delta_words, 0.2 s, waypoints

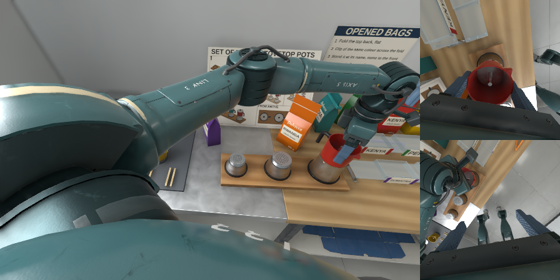R 356 161 199, 0 100 0, 71 0 -71, 110. L 376 400 344, 3 100 0, -56 2 -83, 82. Base. Head 45 47. Camera 538, 0 73 68, 100 0 0

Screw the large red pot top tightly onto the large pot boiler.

R right 2 down 1 away 2 tipaway 0 L left 1 down 16 cw 24 tipleft 1 close 10 B500500500
